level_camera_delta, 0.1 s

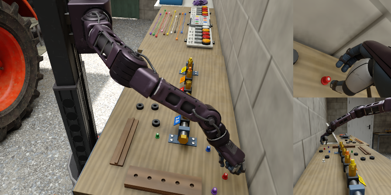R 264 596 430, 0 100 0, 84 0 -54, 24, tips 13 21 104, 20 58 105, 5 58 105, -8 34 55, -18 33 50. Base. Camera 1495, 0 60 80, 100 0 0

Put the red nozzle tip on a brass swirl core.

R499522500500500500495t500502500i500501500m500499500r499500500l501500500 B500500500
